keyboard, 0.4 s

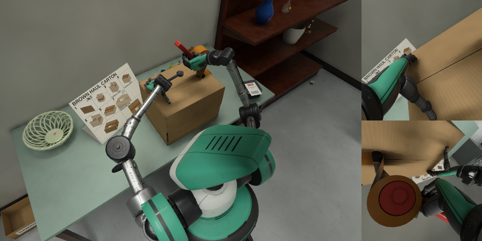R 47 662 898, -48 8 87, -63 66 -41, 12, tips 14 28 125, 21 52 123, 2 58 125, -12 57 122, -30 56 110. L -101 825 792, 10 99 10, 57 3 -82, 96, tips 17 37 106, 22 -129 107, 6 -131 108, -12 -131 105, -31 -125 83. Base. Camera 1104, 0 80 60, 100 -1 0

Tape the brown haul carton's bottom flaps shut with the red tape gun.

R> a28 f1 s18 x12 thumb -1 -1 0 little 2 0 1 L> d23 r20 s59 i4 e3 j2 thumb 0 2 -2 middle 0 -3 -2
